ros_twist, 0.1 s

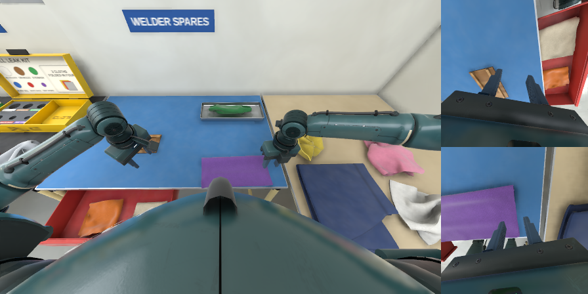R 403 -193 853, 2 4 -100, 15 -99 -3, 37. L 392 273 911, 16 10 -98, -87 49 -9, 52. Base. Head 0 52. Camera 105 0 1335, 62 0 -78, 0 -100 0

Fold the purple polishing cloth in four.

right_twist: {linear: {x: 0.005, y: 0.006, z: -0.037}, angular: {x: -0.01, y: 0.04, z: -0.26}}
right_gripper: {position: 0.037}
left_twist: {linear: {x: -0.021, y: 0.029, z: -0.005}, angular: {x: -0.27, y: 0.07, z: 0.59}}
left_gripper: {position: 0.052}
cmd_vel: {linear: {x: 0.000, y: 0.000}, angular: {z: 0.00}}
head: {pan: 0.00, tilt: 0.00}
